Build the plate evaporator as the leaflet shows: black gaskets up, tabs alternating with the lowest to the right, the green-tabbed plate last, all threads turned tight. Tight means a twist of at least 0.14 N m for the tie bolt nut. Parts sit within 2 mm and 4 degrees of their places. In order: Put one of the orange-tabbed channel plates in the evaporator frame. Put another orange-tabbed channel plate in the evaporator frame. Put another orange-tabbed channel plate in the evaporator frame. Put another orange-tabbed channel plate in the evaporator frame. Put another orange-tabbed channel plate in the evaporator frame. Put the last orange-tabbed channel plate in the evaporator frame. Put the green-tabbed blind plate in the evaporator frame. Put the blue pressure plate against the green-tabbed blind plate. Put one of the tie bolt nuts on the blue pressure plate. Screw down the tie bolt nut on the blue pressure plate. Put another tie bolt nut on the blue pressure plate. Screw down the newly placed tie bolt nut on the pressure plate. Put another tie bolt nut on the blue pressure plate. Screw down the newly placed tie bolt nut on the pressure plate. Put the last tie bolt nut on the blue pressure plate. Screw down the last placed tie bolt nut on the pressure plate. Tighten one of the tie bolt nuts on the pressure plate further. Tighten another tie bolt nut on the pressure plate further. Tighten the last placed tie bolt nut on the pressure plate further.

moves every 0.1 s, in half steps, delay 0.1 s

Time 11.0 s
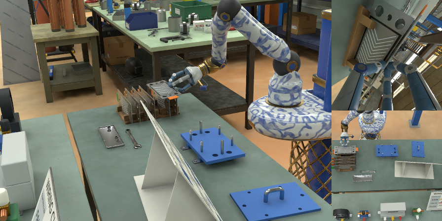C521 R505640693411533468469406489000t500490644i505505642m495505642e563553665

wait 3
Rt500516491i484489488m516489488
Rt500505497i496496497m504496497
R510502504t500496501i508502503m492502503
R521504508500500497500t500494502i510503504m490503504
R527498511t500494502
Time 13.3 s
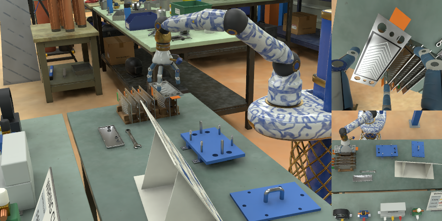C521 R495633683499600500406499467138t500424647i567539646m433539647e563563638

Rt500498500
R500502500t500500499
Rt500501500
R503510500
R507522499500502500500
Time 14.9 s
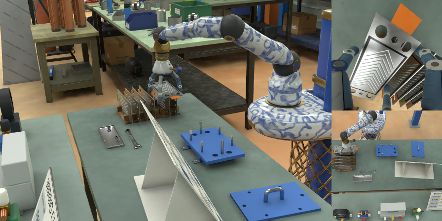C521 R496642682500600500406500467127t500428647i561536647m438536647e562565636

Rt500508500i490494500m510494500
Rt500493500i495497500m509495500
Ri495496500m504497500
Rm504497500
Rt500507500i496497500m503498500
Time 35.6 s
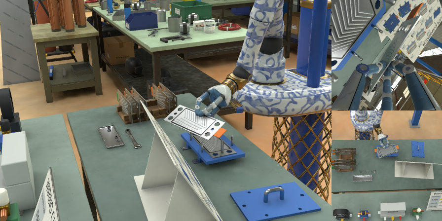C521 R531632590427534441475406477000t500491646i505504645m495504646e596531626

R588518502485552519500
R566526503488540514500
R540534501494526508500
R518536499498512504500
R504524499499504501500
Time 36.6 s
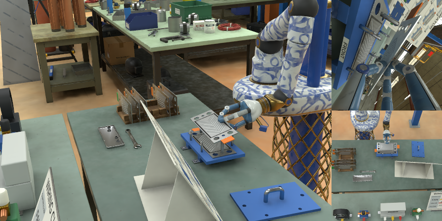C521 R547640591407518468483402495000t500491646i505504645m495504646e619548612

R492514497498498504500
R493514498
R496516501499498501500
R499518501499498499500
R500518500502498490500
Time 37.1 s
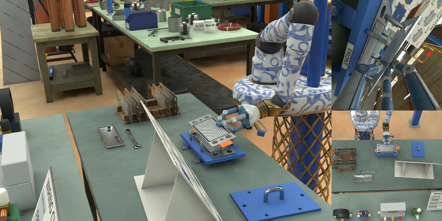C521 R546644591407516467484401496000t500491646i505504645m495504646e619553609

R500516500506500483500
R499514501508500476500
R499514501509500472500
R499514501509500469500
R499514501509500469500
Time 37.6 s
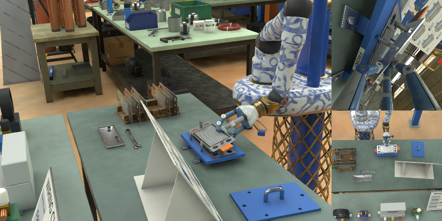C521 R546649591413537469464407489000t500491646i505505645m495504646e612545613

R499514501509500469500
R499512501508500473500
R499510501505500482500
hold
Rt500526483
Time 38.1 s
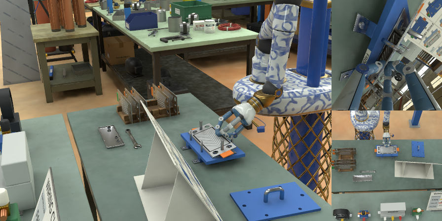C521 R546652591420553471449415485000t500490647i505505646m496505646e607538618

hold
R500500500500500500500
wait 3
Rt500523486i476485480m523484480
Rt500510495i489493493m511493493
Rt500499500i501500500m499500500
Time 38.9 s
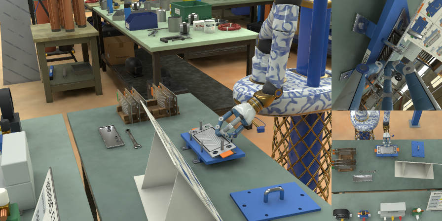C521 R546652591420553471449415486000t500490647i505505646m496505646e607539617

Rt500499500i502501500m498501500
Rt500498500i503501500m497501500
Rt500498499m497501499
Rt500496499i504502500m495502500
Ri504502500m495502500
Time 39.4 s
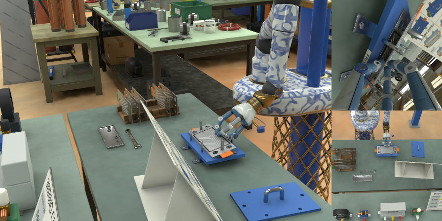C521 R546652591420553471449415485009t500485647i509506646m492507645e607538618

Rt500498499i504501500m495501501
Ri503501501
hold
R508500503i500500501
R518502507501500499500
R524500508t500500501
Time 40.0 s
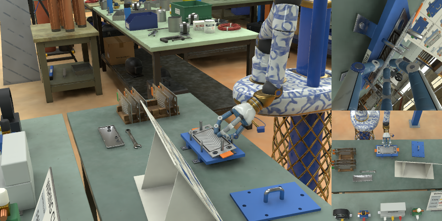C521 R547652591421554471449416485015t500484646i513508647m487508646e608538618

R524498508501500499500t500497500i503501499m497502500
R517484506t500496500i504503499m496502500
R510466504t500497500i504503500m496502500
R506448503
R506438503
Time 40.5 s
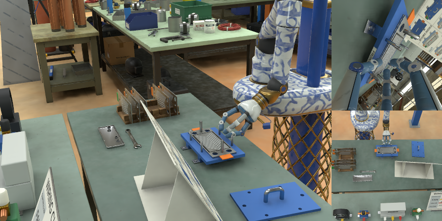C521 R551649593421554471448416484022t500480646i516509646m484509646e610534621

R504442502i501500500
R503452500
R503472500500500500500
hold
hold
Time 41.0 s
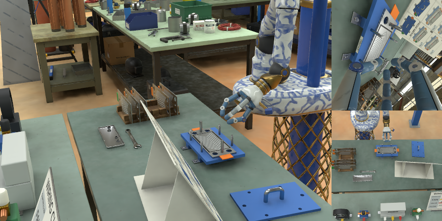C521 R552636593421555471448416484024t500480647i517510646m483510646e611524633

hold
hold
hold
R499500501
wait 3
R483498505489510491500
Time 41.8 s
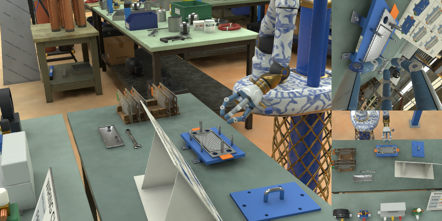C521 R552636593421554471448416484024t500480647i517510646m483510646e610524632

R464496509478520483500
R447496512469528474500
R437494513463534469500
R432494515461538468500
R427494520460540467500
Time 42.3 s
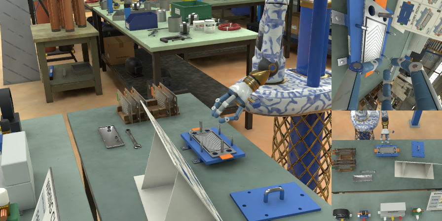C521 R541636596427563475432429518024t500480647i517510646m483510646e600520639

R431494527461542468500
R435492537461542468500
R441492548464544468500
R444494557464544468500
R445494558465546469500
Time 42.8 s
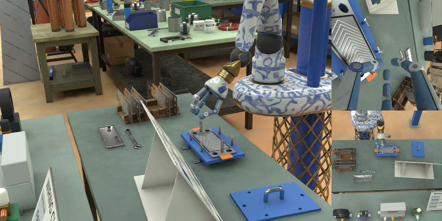C521 R524635605438575478433463564024t500480647i517510646m483510646e589516649

R442494561467548468500
R442494561468548470500
R443494562470548471500
R441492565470550471500
R439494564472550471500
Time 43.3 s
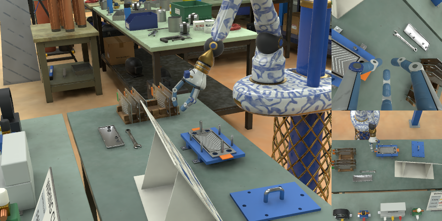C521 R510634621451584479465503594024t500480647i517510646m483510646e582515659

R438494565474550470500
R436494566477552470500
R433494572479554470500
R430494575482554470500
R429494576487554471500
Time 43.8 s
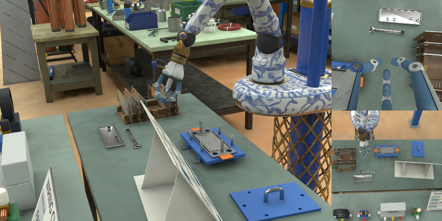C521 R495633637464591480511526596024t500480647i517510646m483510646e576519653

R427494580488558470500
R427496583492558472500
R430496586498558472500
R448496588502558473500
R467496590505558473500
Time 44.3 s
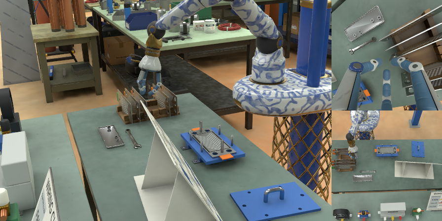C521 R475631660482598488568521570024t500480647i517510646m483510646e555536649

R480496591508556473500
R484500585510550476500
R489512561509536483500
R495524532507520490500
R500520514
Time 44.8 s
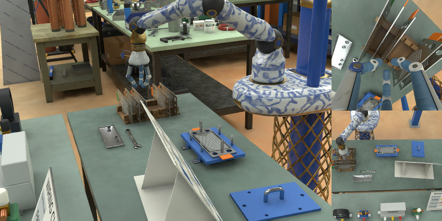C521 R470632680498600498593502537024t500480647i517510646m483510646e544546653

hold
hold
hold
R496512498500502500500t500503500i498499500m502499500
R493526498t500503499i496498499m503498499
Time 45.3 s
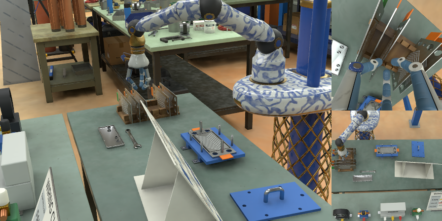C521 R470634682500600500594500534024t500480647i517510646m483510646e543549653

R494534500t500511495i487492493m513493493
R497534500t500501500i499500500m501500500
R497528500t500507497i492495496m509495496
R496522498t500496503i504503504m495503504
R496512498t500502499i497498499m503498499
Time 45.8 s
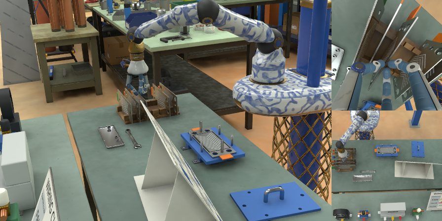C521 R469642682500600500594500533008t500487644i510506644m490506644e540553653

Rt500504498i494497497m505497497
Rt500498502i503502502m497502502
Rt500496502i503501503m497501503
Rt500495502i506503503m498501503
Rm502499501
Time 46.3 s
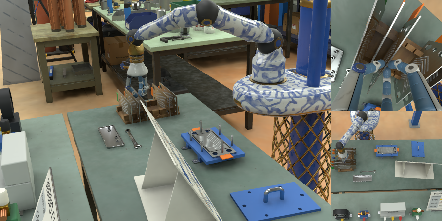C521 R469643681500600500594500533010t500485646i510506645m489507645e540553653

Rm504498500
Rm504498500
Rm504498500
Rm504497500
Rm504497500
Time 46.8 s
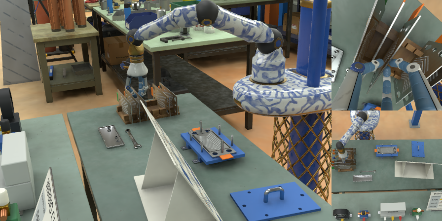C521 R469643681500600500594500534012t500483646i513508646m493505647e540553653

Rt500509496i489493494m511493493
Rt500519490i478487485m521487482
R500500500t500524486i471483477m528483473
Ri475487480m525484476
Ri476487481
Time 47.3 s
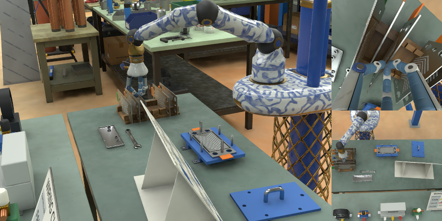C521 R469644681500600500594500534000t500489644i507503643m498502645e540553653

hold
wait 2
R500478500
R500458500
R500444500
R500440500e511480500
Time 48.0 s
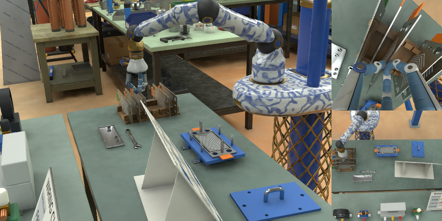C521 R469638681500600500594500534000t500489644i507503643m498502645e541551653

R500424500e514476500
R500414503501496499500
R495426518504484496500
R486446538509468489500
R477470557515448483500
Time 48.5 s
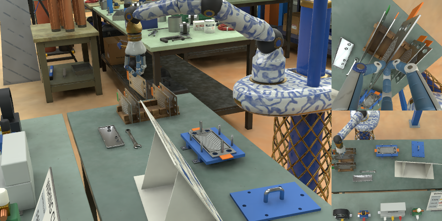C521 R467618685503600503589496545000t500489644i507503643m497502645e542546658

R474488572519434479500
R473494579522428479500
R473494579522426482500
R473494579524426485500
R473494579527426488500
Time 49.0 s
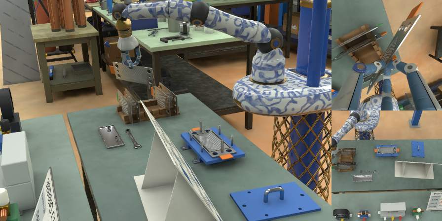C521 R460615706510596527543471586000t500489644i507503643m497502644e533557670

R474494577530428494500
R477492574531426498500
R487492565531426501500
R499498554531426504500e548442443
R519502534531426509500
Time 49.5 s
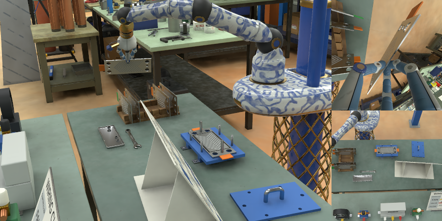C521 R455614725486585551482447583000t500489644i507503643m497502644e538550663

R539506515529426513500
R562510496525426518500
R577516482524426519500
R585520474522426523500
R586522471519428523500
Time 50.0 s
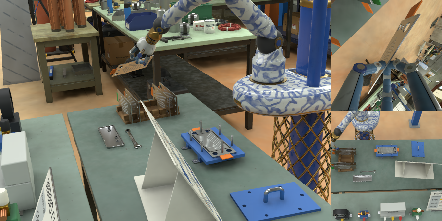C521 R469617724440567544448426543000t500489644i507503643m497502645e561525662

R585520474515428524500e550446599
R583518474511426526500e519476592
R581522469505424528500e485502586
R580526471502424528500e454530582
R574530473499428525500e432552582
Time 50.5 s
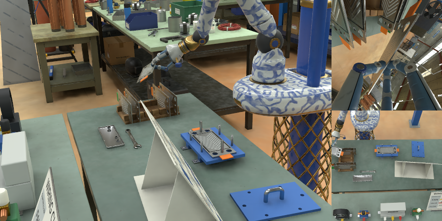C521 R488621715412548503453412503000t500489644i507503643m497502645e566518681

R566534479499438523500
R544540488498458516500
R521544496497478508500
R506530500
R501512501
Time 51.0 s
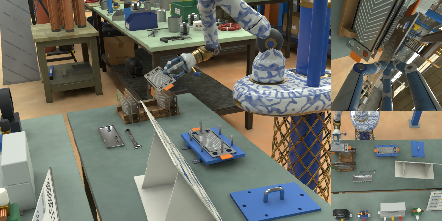C521 R499630710411534469468406489000t500489644i507503643m498502645e550532697

R501502501
hold
hold
hold
R500510492
